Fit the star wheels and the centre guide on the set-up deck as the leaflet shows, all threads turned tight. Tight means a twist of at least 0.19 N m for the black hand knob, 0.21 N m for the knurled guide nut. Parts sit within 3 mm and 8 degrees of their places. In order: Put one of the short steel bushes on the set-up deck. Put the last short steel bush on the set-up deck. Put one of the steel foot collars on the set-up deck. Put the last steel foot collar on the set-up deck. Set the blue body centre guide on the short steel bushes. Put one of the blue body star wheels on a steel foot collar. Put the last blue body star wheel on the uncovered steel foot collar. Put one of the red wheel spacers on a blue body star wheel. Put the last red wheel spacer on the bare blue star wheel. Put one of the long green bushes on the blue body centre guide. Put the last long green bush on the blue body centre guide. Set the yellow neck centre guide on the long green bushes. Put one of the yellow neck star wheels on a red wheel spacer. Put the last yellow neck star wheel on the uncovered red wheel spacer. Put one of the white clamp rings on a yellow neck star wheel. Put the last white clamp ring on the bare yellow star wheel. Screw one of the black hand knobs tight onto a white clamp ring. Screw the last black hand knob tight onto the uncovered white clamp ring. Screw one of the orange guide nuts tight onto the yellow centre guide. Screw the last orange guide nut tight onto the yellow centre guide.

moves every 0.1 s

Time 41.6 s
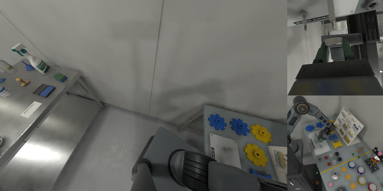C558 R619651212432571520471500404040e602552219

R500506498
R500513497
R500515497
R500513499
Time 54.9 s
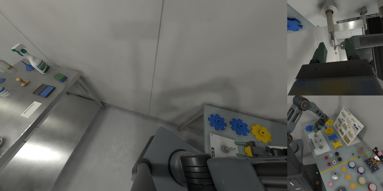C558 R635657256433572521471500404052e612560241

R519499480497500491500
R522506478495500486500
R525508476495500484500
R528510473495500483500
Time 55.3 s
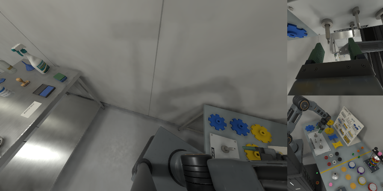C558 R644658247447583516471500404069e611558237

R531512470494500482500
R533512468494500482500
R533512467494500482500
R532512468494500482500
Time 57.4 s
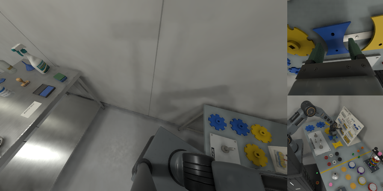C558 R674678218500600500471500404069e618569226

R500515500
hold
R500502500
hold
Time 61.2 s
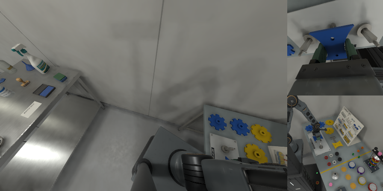C558 R629667234500600500471500404053e591543235

R499509501
R500509500
R500509500
R500509500
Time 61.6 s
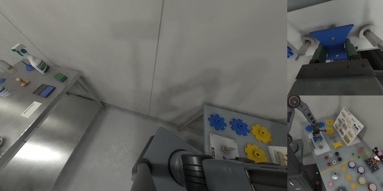C558 R629671234500600500471500404053e594545235

R500508500
hold
R500501500
hold
hold
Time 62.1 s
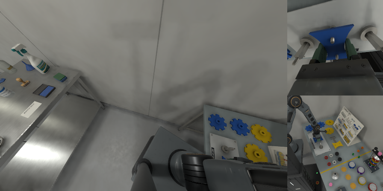C558 R629673234500600500471500404053e596546235

R500505500
R500511500
R500515500
R500516500
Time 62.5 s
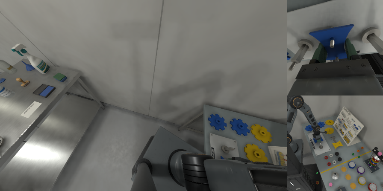C558 R629677234500600500471500404053e600549235

R500513500
R500508500
R500503500
hold
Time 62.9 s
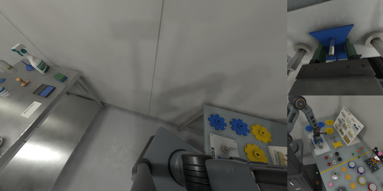C558 R629681234500600500471500404053e603551235

hold
R500501500500500500510
hold
hold
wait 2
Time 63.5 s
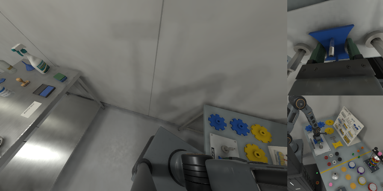C558 R629681234500600500471500404063e603551235

hold
R500494500
R500486500
R500472500
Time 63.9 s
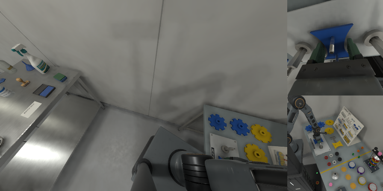C558 R629679234500600500471500404063e601550235

R500458500
R502453509500499500492
R505459524
R509472539500497501500
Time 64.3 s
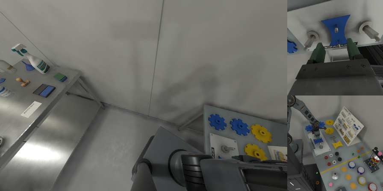C558 R630661238501600500472500404058e586540237

R511486548500494501500
R512497553500492500500
R512503554501492500500
R512505554501493500500
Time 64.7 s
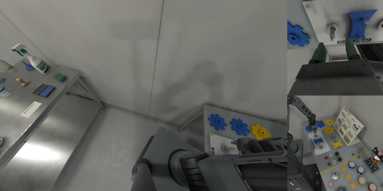C558 R635658259500600500481500402055e586541245

R512506555501493500500
R512506555500493500500
R512506555500493500500
R512507555501493500500
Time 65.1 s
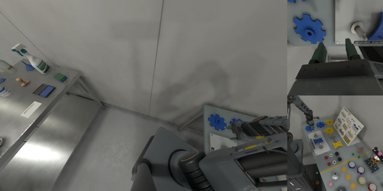C558 R640660281500600499490499400055e592546256

R512508555501492500500
R511512550501493500500
R508518541500495500500
R505521527
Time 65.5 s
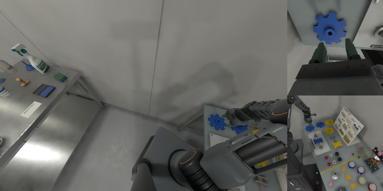C558 R644663299500600500499500400055e597554267

R503519513
R501513503501500500500
R500506499
hold
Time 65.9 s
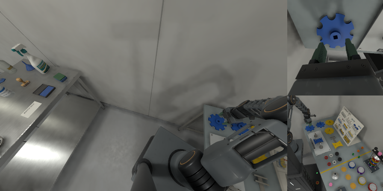C558 R645670304500600500500500400055e599558271

hold
R500500500
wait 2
R500508500
R500516500
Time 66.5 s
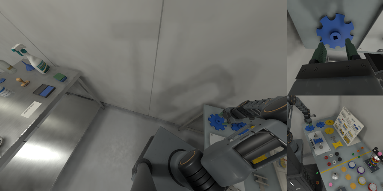C558 R645671304500600500500500400055e600559271

R500523499
R500524499
R499521499
R500515500
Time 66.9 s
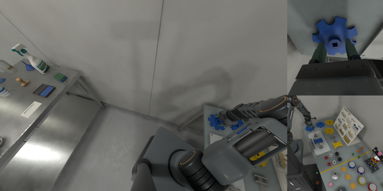C558 R644680304500600500500500400055e603564273

R500508500
hold
hold
R500499500500501500472
hold
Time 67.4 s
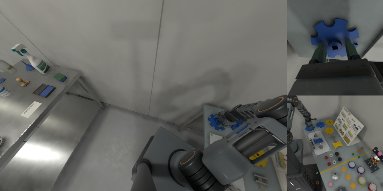C558 R645682304500600500500500400055e604565274

R500500500500500500500
hold
hold
hold
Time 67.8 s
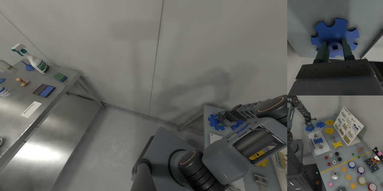C558 R645682304500600500500500400038e604566274

hold
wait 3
R500495500
R500488500
R500476501
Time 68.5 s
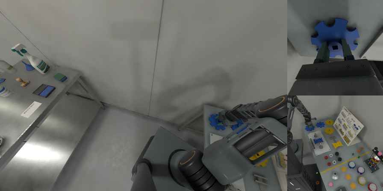C558 R644680304500600500500500400037e603564273

R500466499
R498461488
R496462475500502500500
R494468463500506500500
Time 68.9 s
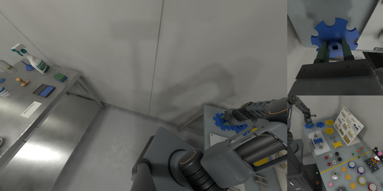C558 R644666299500600500499500400037e597554267

R493476457500510500500
R492483453500511500500
R492486451499510501500
R492487450499510501500
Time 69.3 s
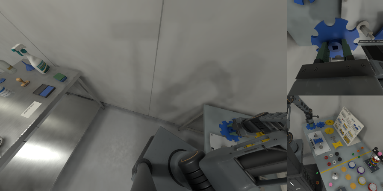C558 R641659283500600501486501401037e591545255

R492488451499510500500
R492492454500509500500
R493496460500508500500
R496501472
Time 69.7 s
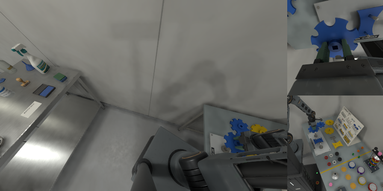C558 R637654261500600501472501404037e585540246

R498504485
R499504495
hold
hold
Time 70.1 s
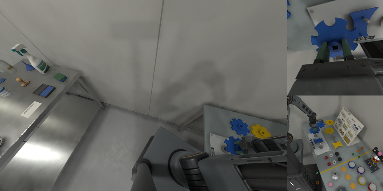C558 R637656258500600500471500404037e586540245

R500500500
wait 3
R500503500
R500507499
R500510499
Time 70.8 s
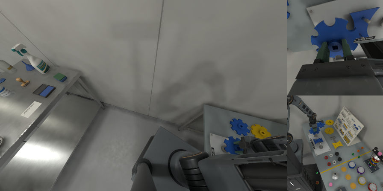C558 R637657257500600500471500404037e587541245

R500510500
R500511500
R500513500
R500513500
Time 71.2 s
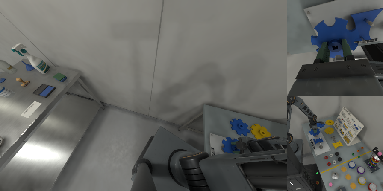C558 R637661257500600500471500404037e591543246

R500512500
R500515500
R500521500
R500524500
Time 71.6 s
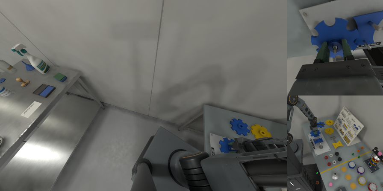C558 R637669257500600500471500404037e596547247

R500523500
R500517500
R500511500
hold
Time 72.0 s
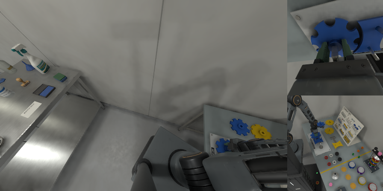C558 R637676257500600500471500404037e602551248

hold
R500502500500500500512
hold
hold
hold
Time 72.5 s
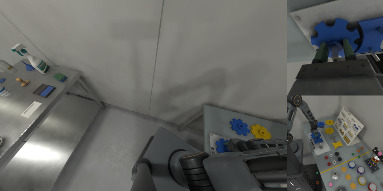C558 R637677257500600500471500404048e602551248

hold
hold
R499499500
R500491500
R500479500
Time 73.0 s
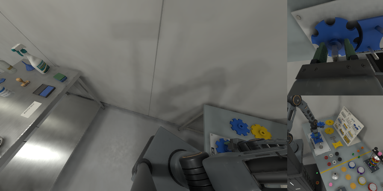C558 R637675257500600500471500404049e601551248

R500463500
R502454501500501500506
R511464509500502500500
R522481518500505501500
